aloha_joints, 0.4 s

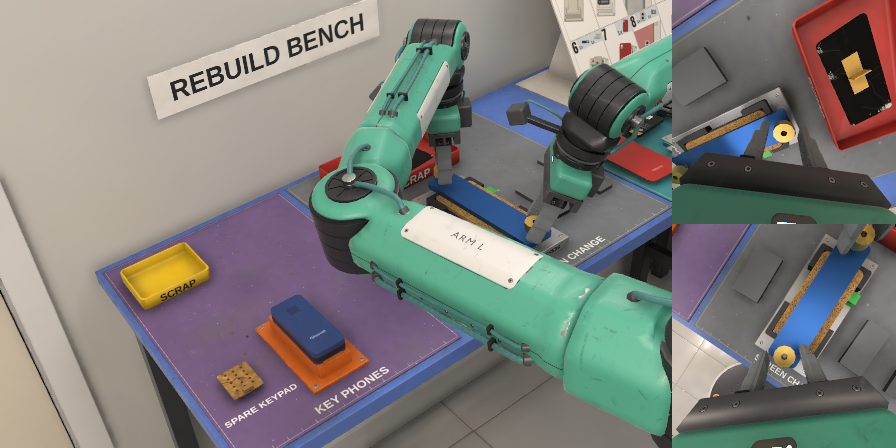R joints 89 25 -86 121 -107 82 54, 486 14 59, 29 23 -93, 68 -74 3, 45. L joints 88 12 -81 70 85 -97 -68, 683 15 61, -1 -1 -100, 81 -58 0, 42. Torso joints 479. Base. Camera -119 690 719, 70 -41 -58, -56 -82 -11
[1.535, 0.214, -1.409, 1.223, 1.492, -1.694, -1.189, 0.38, 1.561, 0.438, -1.506, 2.116, -1.871, 1.430, 0.943, 0.41, 0.479, 0.000, 0.000, 0.000]

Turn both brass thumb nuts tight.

[1.518, 0.212, -1.388, 1.223, 1.470, -1.704, -0.536, 0.38, 1.596, 0.338, -1.515, 1.920, -1.592, 1.578, 0.733, 0.41, 0.482, 0.000, 0.000, 0.000]
